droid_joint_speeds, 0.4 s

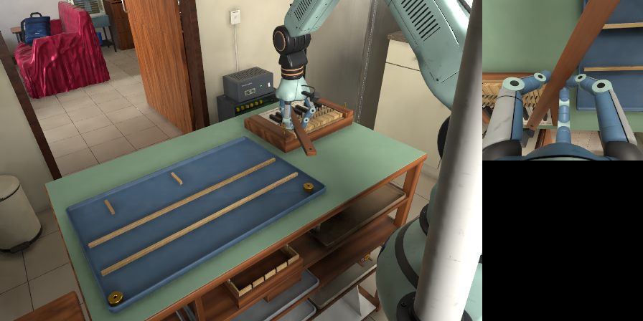R joints 8 34 97 -3 45 -65, 508 -86 941, -2 -4 -100, 52 85 -5, 19, tips 0 -28 147, 12 7 143, -7 8 143. Torso joints 305. Base. Camera -159 542 1415, 70 -46 -55, -57 -82 -5

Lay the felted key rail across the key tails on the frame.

[0.23, 0.22, -0.44, 0.04, 0.29, 0.81, 0.97, 0.000, 0.000, 0.000, 0.000, 0.000, 0.000, 0.000, 0.000, 0.000, 0.000, 0.000, 0.000, 0.000]
